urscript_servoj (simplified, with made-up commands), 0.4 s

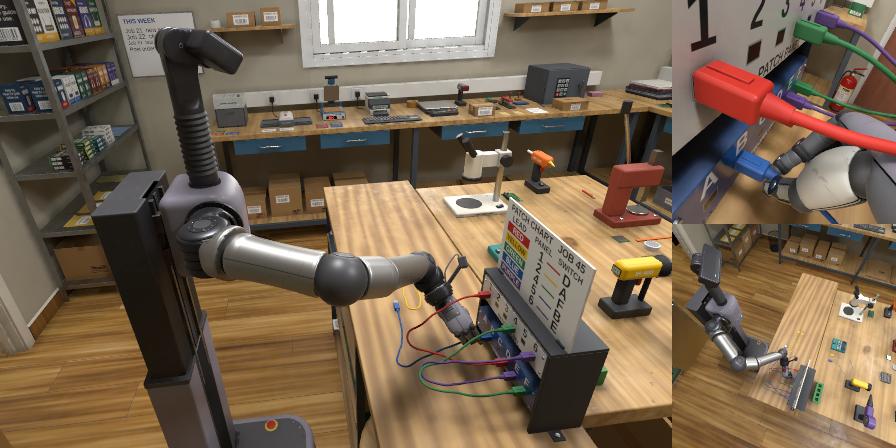R joints 93 36 64 87 46 83 -15, 611 -223 74, 57 -1 -82, -1 -100 0, 0, tips 9 35 104, 13 46 106, 5 37 53, -9 35 48. Torso joints 839. Base. Camera 252 -867 737, 8 88 -47, 99 -11 -4
servoj([1.6155, 0.6366, 1.1105, 1.5143, 0.8019, 1.4514, -0.2583])
rq_move(255)
set_thumb([0.009, 0.035, 0.104])
set_index([0.013, 0.046, 0.106])
set_middle([0.005, 0.037, 0.053])
set_ring([-0.009, 0.035, 0.048])
set_torso([0.839])
set_base([0.000, 0.000, 0.0000])

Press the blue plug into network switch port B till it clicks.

servoj([1.6263, 0.6671, 1.1034, 1.5641, 0.7828, 1.4504, -0.2413])
set_thumb([0.013, 0.026, 0.104])
set_index([0.013, 0.052, 0.105])
set_middle([0.005, 0.036, 0.060])
set_ring([-0.009, 0.034, 0.054])
set_base([0.000, 0.000, 0.0016])
